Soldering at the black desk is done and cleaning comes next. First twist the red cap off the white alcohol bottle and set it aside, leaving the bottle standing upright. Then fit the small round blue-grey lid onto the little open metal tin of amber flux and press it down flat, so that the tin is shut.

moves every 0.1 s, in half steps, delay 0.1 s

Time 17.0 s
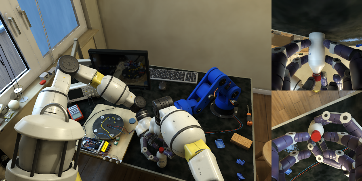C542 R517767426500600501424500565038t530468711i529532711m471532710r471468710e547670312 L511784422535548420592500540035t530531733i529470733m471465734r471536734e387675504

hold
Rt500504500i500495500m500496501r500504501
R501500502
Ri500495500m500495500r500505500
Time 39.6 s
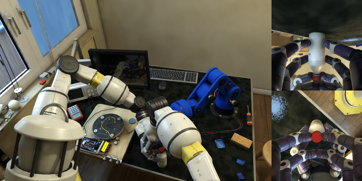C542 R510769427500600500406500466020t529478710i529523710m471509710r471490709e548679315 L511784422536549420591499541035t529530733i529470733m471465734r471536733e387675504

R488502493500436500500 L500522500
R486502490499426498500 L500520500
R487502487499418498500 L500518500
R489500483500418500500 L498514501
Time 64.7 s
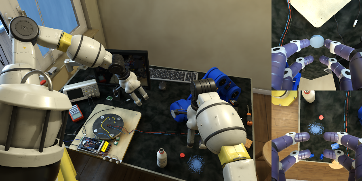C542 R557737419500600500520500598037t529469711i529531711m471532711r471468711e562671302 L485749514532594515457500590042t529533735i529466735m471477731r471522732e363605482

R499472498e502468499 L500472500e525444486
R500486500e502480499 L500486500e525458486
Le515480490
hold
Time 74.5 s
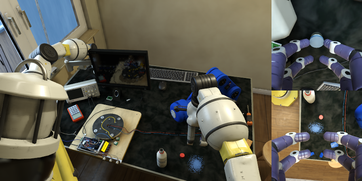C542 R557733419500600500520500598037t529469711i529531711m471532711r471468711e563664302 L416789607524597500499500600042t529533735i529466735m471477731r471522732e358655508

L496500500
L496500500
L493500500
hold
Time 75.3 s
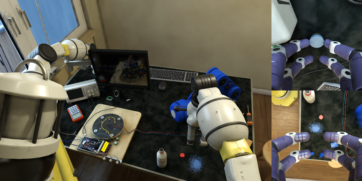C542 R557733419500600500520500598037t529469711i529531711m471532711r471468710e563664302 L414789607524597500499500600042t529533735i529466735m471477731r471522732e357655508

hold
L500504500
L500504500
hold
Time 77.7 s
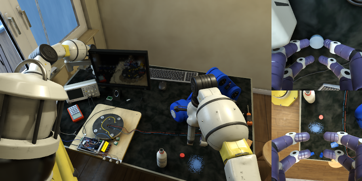C542 R557733419500600500520500598037t529469711i529531711m471532711r471468710e563664302 L413791607523597500498500600042t529533734i529466735m471481730r471518730e357656508

L499508498t500496499i500506499m500498501r500502501
L499504498t500501500i500499500m500494502r500506502
L500502500t500503500i500497500m500492502r500508502
L500500500t500505500i500495500m500492501r500508501
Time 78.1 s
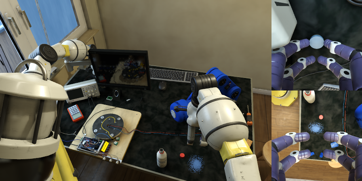C542 R557733419500600500520500598037t529469711i529531711m471532711r471468710e563664302 L413791607524597500499500600043t529534734i529465735m471482730r471516730e357656508

Lt500510500i500491500m500483503r500518503
L500498500t500507500i500494500m500484503r500517503
Lt500502500i500498500m500487503r500515503
Lm500493502
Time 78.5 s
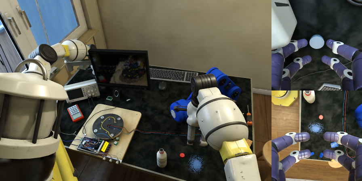C542 R557733419500600500520500598037t529469711i529531711m471532711r471468711e563664302 L413791607524597500499500600060t529543734i529457735m471467733r471533733e357656508

Li500502500m500496501r500504501
hold
hold
L500486500
L500474500
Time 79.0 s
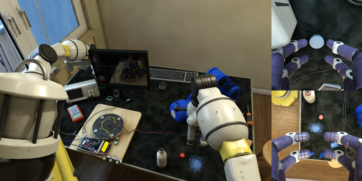C542 R557733419500600500520500598037t529469711i529531711m471532711r471468710e563664302 L413790607524597500499500600057t529542734i529459735m471459734r471540734e357656508

L500464500
L502460499
L502446503
L504428507
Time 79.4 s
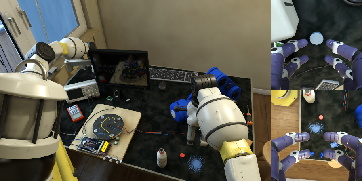C542 R557733419500600500520500598037t529469711i529531711m471532711r471468710e563664302 L413783608524597501498500600057t529541734i529459735m471459734r471541734e355652507

L507406510
L506398513
L507394515
L504396514
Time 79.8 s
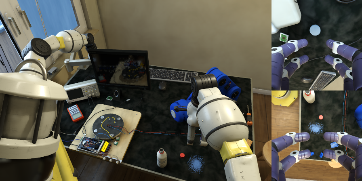C542 R557733419500600500520500598037t529469711i529531711m471532711r471468711e563664302 L414765610525597501498499600057t529541734i529459735m471459734r471541734e353644505

L503392515
L503392512
L504392509
L503392508
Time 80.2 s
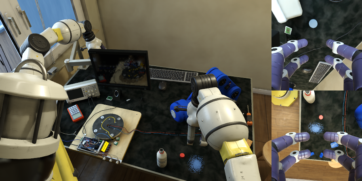C542 R557733419500600500520500598037t529469711i529531711m471532711r471468710e563664302 L415742612525597501498499600057t529541734i529459735m471459734r471541734e355637503

L502394503
L503392501
L502390499
L502392499
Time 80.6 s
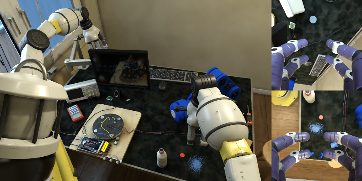C542 R557733419500600500520500598037t529469711i529531711m471532711r471468710e563664302 L415719613525597501498499600057t529541734i529459735m471459734r471541734e358630501

L502398499
L504406500
L504428500
L503448501
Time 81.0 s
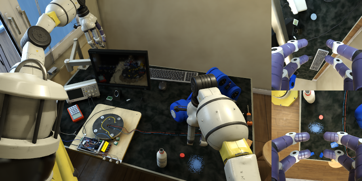C542 R557733419500600500520500598037t529469711i529531711m471532711r471468710e563664302 L415697613525597501498499600057t529541734i529459735m471459734r471541734e363625499

L502476499
hold
L502502499
hold
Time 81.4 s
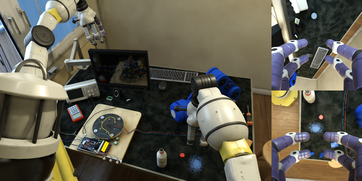C542 R557733419500600500520500598037t529469711i529531711m471532711r471468710e563664302 L415690613524597501498500600057t529541734i529459735m471459734r471541734e367625499

hold
hold
hold
hold
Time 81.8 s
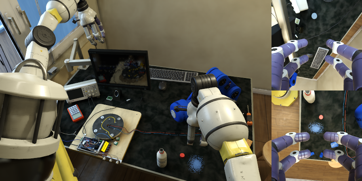C542 R557733419500600500520500598037t529469711i529531711m471532711r471468711e563664302 L415690613524597500498500600057t529541734i529459735m471459734r471541734e368626499

hold
hold
hold
hold
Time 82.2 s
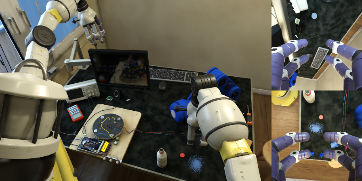C542 R557733419500600500520500598037t529469711i529531711m471532711r471468710e563664302 L415690613524597500498500600057t529541734i529459735m471459734r471541734e368626499

hold
hold
hold
hold
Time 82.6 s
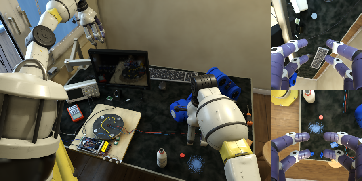C542 R557733419500600500520500598037t529469711i529531711m471532711r471468710e563664302 L415690613524597500498500600057t529541734i529459735m471459734r471541734e368626499

done
